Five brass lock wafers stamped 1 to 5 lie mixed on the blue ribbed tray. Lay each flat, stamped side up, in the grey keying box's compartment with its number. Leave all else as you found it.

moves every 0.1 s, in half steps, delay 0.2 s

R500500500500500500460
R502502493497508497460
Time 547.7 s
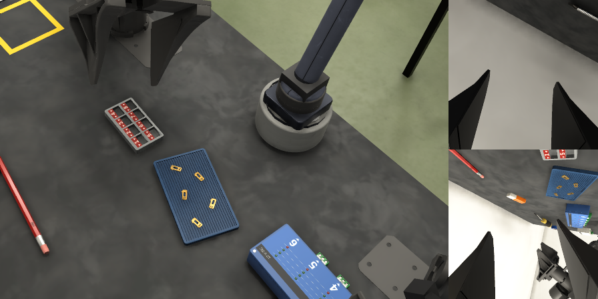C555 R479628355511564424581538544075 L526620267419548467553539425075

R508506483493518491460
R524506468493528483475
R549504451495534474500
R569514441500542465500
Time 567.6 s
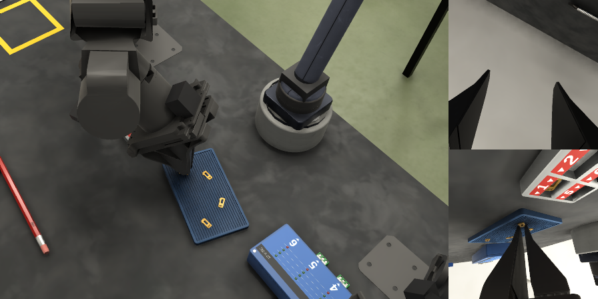C555 R500650343567573487522497597006 L526620267419548467553539425075

R452454536517540537500
R441468556523550544500
R433482566528560548500
R430494569531566552500
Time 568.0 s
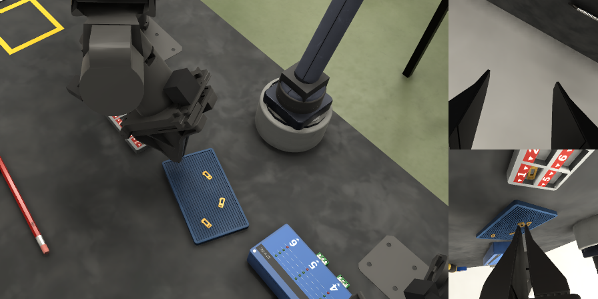C555 R496645346556581482535497594006 L526620267419548467553539425075

R433508566535566550500
R437524563538562547500
R442536560540556541500
R449540556537548535500
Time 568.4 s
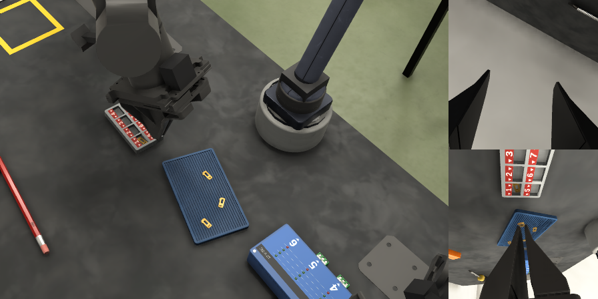C555 R488644352534592479558497582006 L526620267419548467553539425075

R462540550532536526500
R477532544526524520500
R487524537
hold
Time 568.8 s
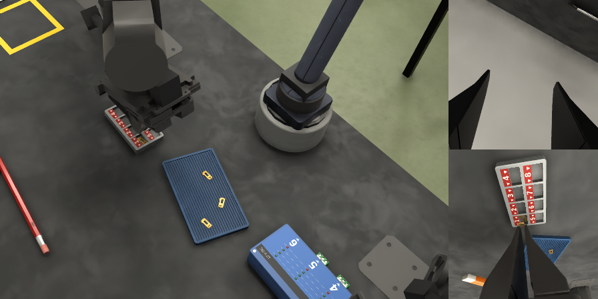C555 R483648356519597486572496569006 L526620267419548467553539425075

R496514524512506505500
hold
R497512519
R502514514508494500500
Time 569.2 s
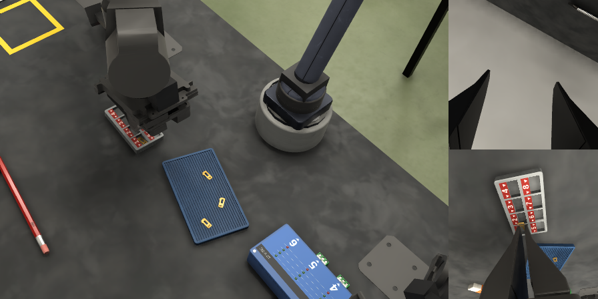C555 R482648357516598488574496567006 L526620267419548467553539425075

R507516509508488498500
R506518507509484495500
R506520507
R506516507507488496500
hold
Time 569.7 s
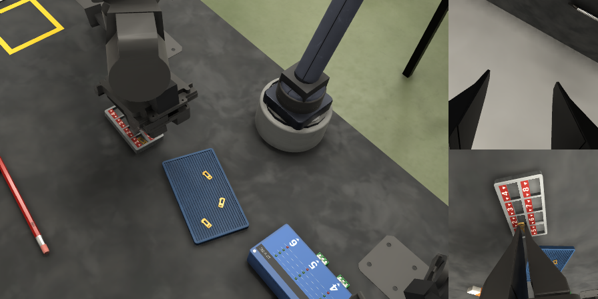C555 R482650358517598490572494569006 L526620267419548467553539425075

hold
hold
R503504497499498498500
R503504489496498499500
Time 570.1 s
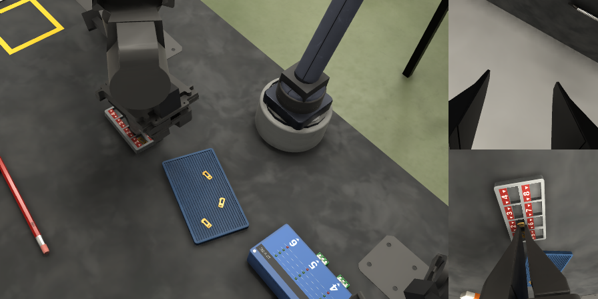C555 R483650358518598492571493571006 L526620267419548467553539425075

R503502489
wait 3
R502498491496500499500
R502492491496500499508
hold
hold
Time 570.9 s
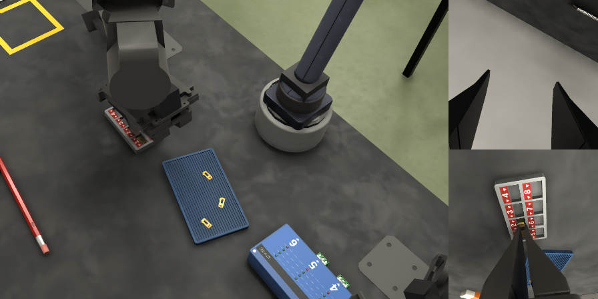C555 R483650358518598491571493571008 L526620267419548467553539425075

hold
R513476486492500494500
R526462474491502490500
R544450444483500482500
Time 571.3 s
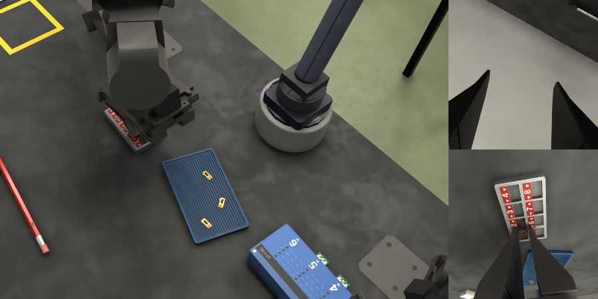C555 R483650358518598491571493570014 L526620267419548467553539425075

R563444414473498477500
R577448391465496470500
R587460382461494465500
R592474375458492462500
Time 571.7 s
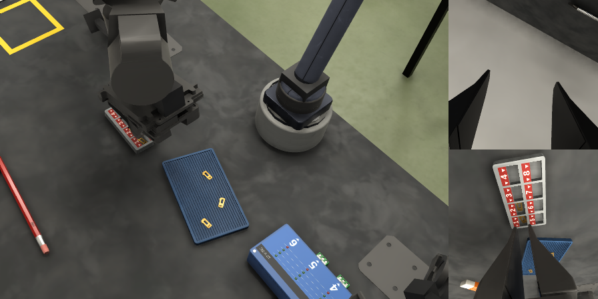C555 R486645352523596485570494571014 L526620267419548467553539425075

R593484374458492460500
R589498380458492460500
R586512391461492459500
R575526406464492462500
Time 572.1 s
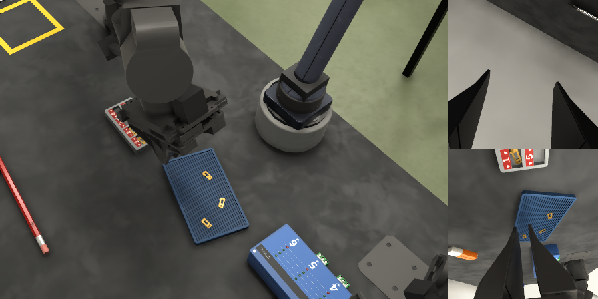C555 R496643339536589472567496574014 L526620267419548467553539425075

R566538432472490466500
R551546461482490474500
R538540481488492480500
R530526488
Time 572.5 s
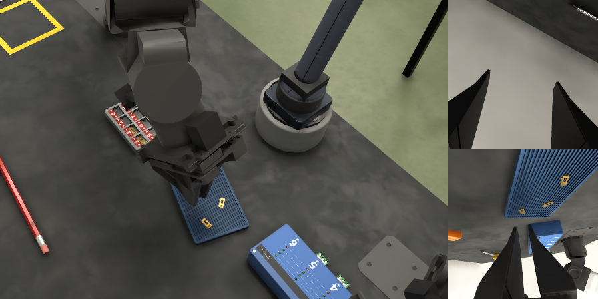C555 R505646327549578461564498577014 L526620267419548467553539425075

hold
R518508497
R515510502500498494500
R512512505
